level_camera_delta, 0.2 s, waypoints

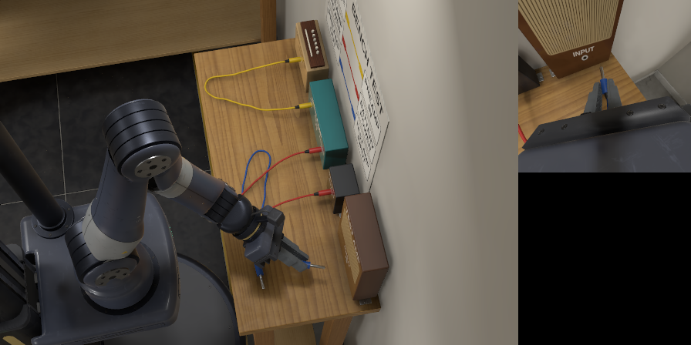R 50 1469 465, 72 60 -34, -15 -35 -93, 12. Camera 1538, -2 91 41, 100 2 0

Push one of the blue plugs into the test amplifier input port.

R509504501495482500488
